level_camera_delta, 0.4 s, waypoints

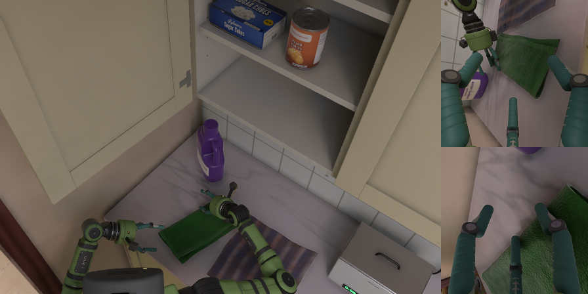R -23 1488 900, -52 58 63, 85 41 33, 64. L -193 1394 696, 87 46 17, -7 45 -89, 92. Camera 1534, 2 79 62, 100 -2 0

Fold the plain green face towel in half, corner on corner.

R530480480500470500493 L499500500500500500500
